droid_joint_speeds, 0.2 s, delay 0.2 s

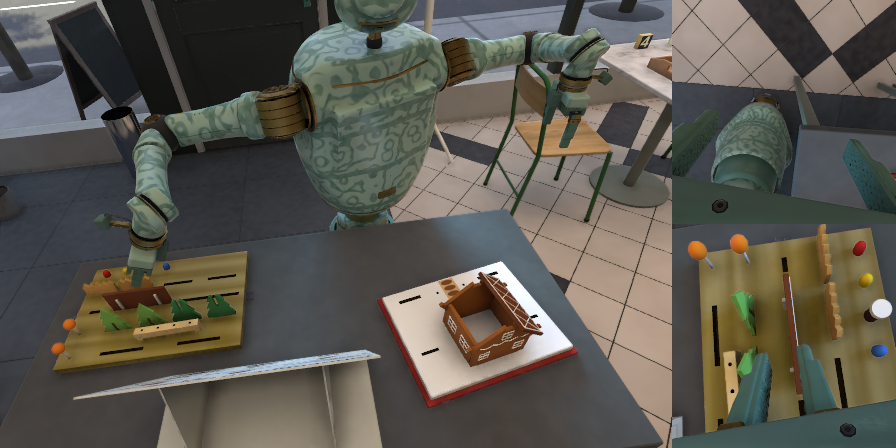R joints 113 128 -107 121 91 -119 138, 164 -662 121, -16 -48 -86, -96 26 4, 24. L joints 139 103 -113 132 147 -137 145, 297 433 200, 0 0 -100, 88 -48 0, 110. Torso joints 296. Base. Camera 869 -467 763, -67 28 -69, 45 89 -7

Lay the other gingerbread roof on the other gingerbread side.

[0.10, 0.02, -0.23, -0.11, -0.25, 0.21, -0.06, 0.78, 0.00, -0.01, 0.02, -0.01, 0.02, -0.01, 0.01, 0.00, -0.005, 0.000, 0.000, 0.00]
